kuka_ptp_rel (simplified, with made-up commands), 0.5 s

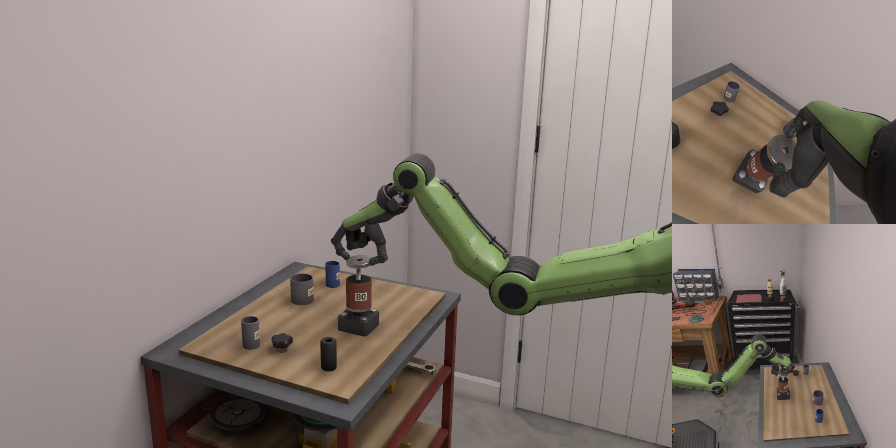R joints 63 7 77 -103 6, 696 -232 159, 2 0 -100, 98 -19 2, 29, tips 16 17 110, 16 77 111, 6 45 63, -10 43 56. Torso joints 555. Base. Camera 362 970 647, 29 -91 -31, -95 -30 -1

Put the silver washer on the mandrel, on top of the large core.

PTP_REL {A1 -2.08, A2 0.37, A3 2.41, A4 1.84, A5 3.36}
GRIP(14.2)
